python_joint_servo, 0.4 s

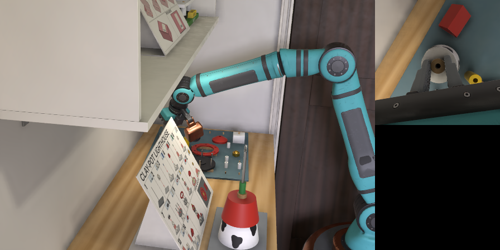R joints -21 17 94 -22 50 -128, 855 228 842, 43 -15 -89, -34 -94 0, 25. Camera -151 1630 1557, 51 -78 -37, -83 -56 3
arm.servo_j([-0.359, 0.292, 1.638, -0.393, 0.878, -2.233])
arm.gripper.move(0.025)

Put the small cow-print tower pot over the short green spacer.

arm.servo_j([-0.383, 0.239, 1.594, -0.374, 0.976, -2.253])
arm.gripper.move(0.000)
